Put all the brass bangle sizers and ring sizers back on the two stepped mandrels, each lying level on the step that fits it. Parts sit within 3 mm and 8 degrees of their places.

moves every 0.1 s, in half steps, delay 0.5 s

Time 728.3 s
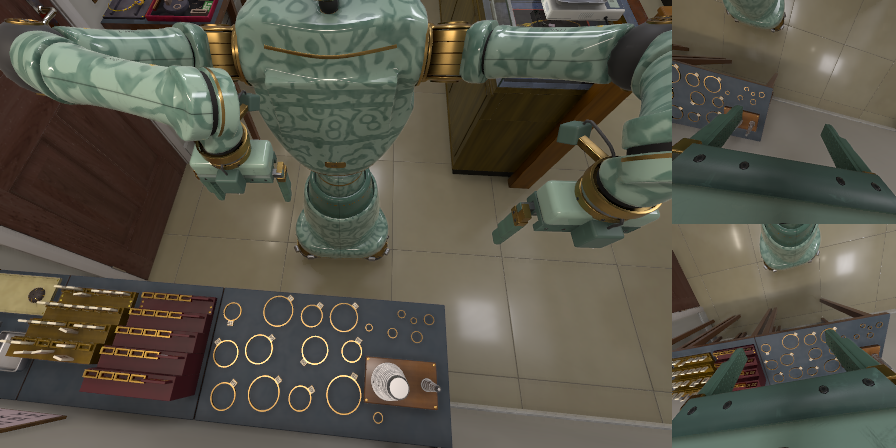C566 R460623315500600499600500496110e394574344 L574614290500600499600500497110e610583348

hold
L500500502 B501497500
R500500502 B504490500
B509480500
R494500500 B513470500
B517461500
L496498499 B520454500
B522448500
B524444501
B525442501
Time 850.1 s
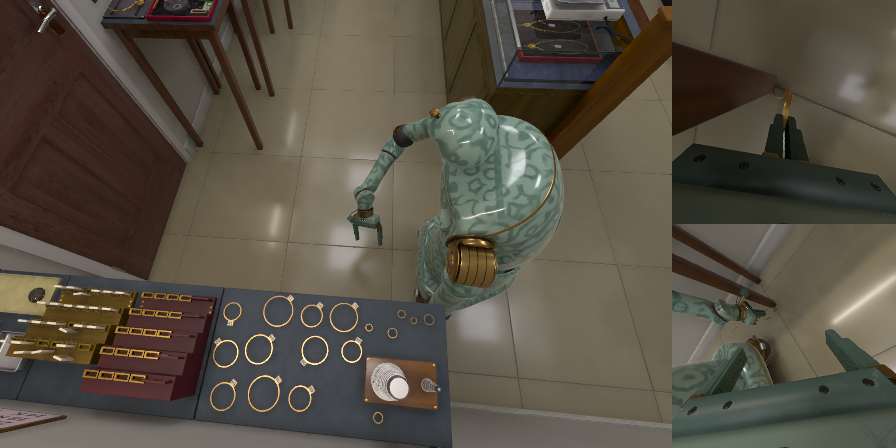C566 R524822366510573433420546538110e560753454 L563895283487598484493515599005e577770286

L501494498
L501494498500504502500
L501494498500504502500
L501494498498504500500
L500496498
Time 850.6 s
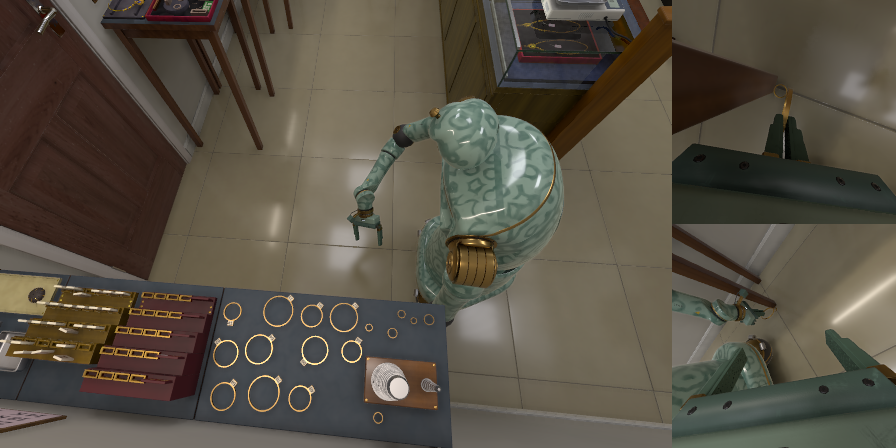C566 R524822366510573433420546538110e560753454 L563894283487598483497516599005e578769282

hold
L500498498
hold
L502498500
hold
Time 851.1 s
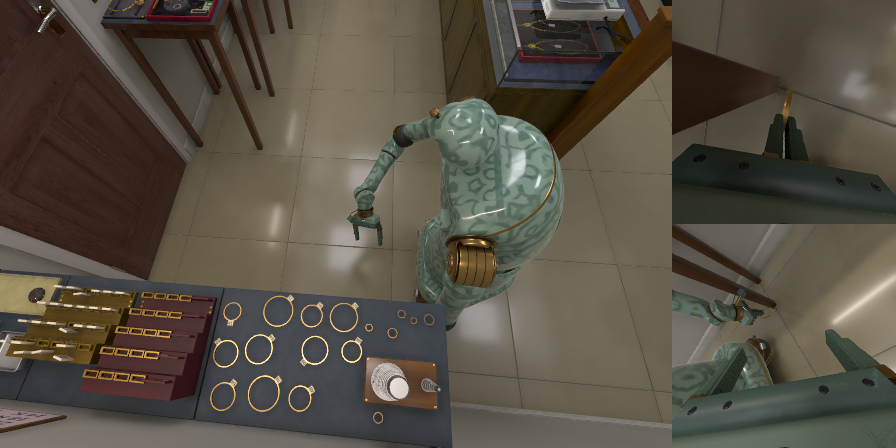C566 R524822366510573433420546538110e560753454 L563892282485597483500517598005e579768279

hold
hold
L499500502
L499502502
L501502504502498500500
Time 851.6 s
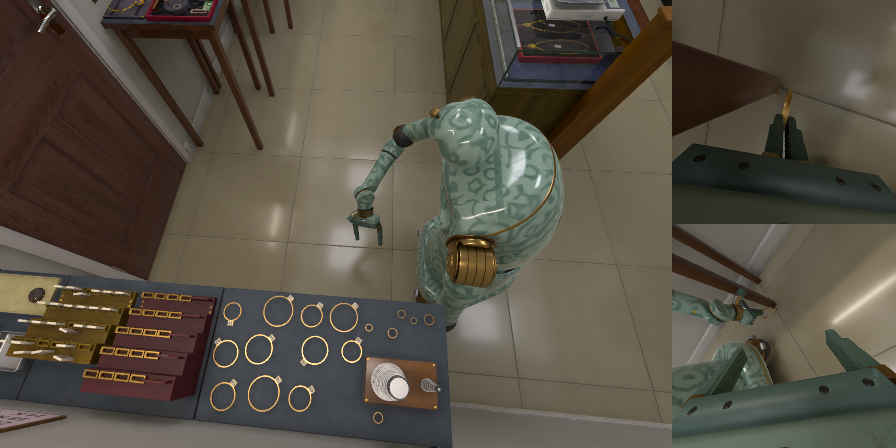C566 R524822366510573433420546538110e560753454 L564892282485597483500518598005e579768278

L501504506
L500506506502496500500
L500506506
L501506504500498500500
L501506506
L501508504
L500508500
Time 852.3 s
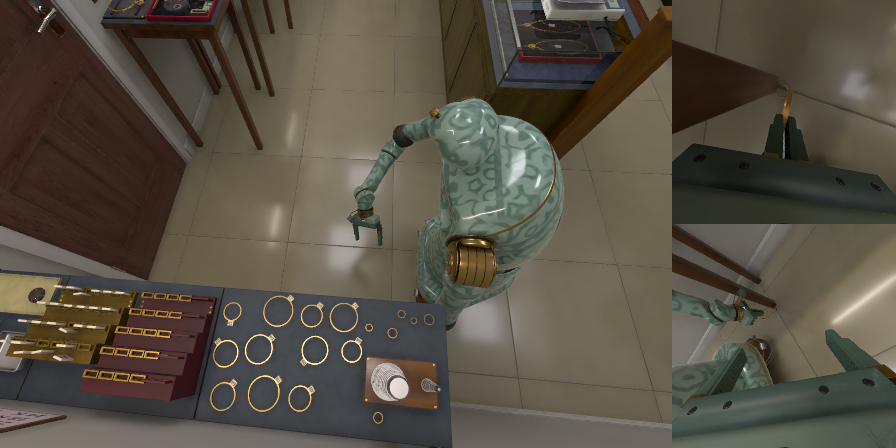C566 R524822366510573433420546538110e560753454 L564893283486598483499517599005e579768280

L499506496
L500504494
L500502492
L500500492
hold
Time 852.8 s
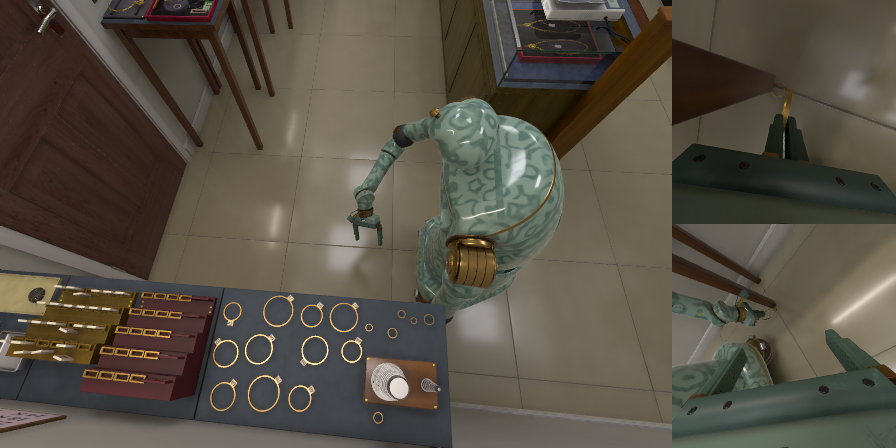C566 R524822366510573433420546538110e560753454 L564895284486598484497516599005e578769285

hold
hold
L500500498
hold
L500498498
